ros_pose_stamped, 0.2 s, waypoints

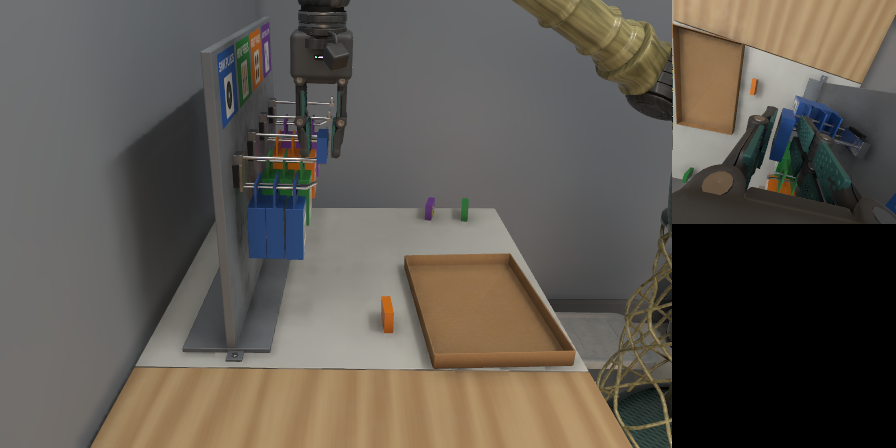R 960 -220 298, 2 -3 -100, 81 -59 3, 29. Camera 1418 490 522, -52 -76 -38, -83 56 -1
pose: {position: {x: 0.9605, y: -0.2197, z: 0.2982}, orientation: {x: 0.890, y: 0.455, z: 0.001, w: 0.016}}
gripper: {position: 0.0288}

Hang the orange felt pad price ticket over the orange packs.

pose: {position: {x: 0.9608, y: -0.2201, z: 0.3033}, orientation: {x: 0.890, y: 0.455, z: 0.001, w: 0.016}}
